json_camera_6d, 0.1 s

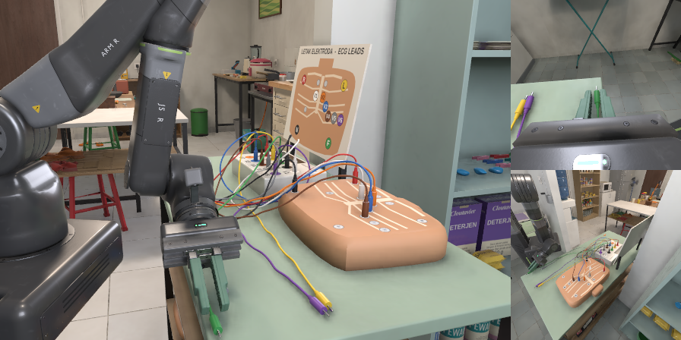R -54 171 556, 26 70 -66, -95 8 -29, 14. Camera 342, 0 -96 -26
{"arm": {"position": [-0.054, 0.171, 0.556], "rotation": [0.151, -0.707, -0.691, -0.955, 0.076, -0.287], "gripper": 0.014}}

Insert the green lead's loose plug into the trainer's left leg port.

{"arm": {"position": [-0.053, 0.181, 0.554], "rotation": [0.151, -0.707, -0.691, -0.955, 0.077, -0.288], "gripper": 0.014}}
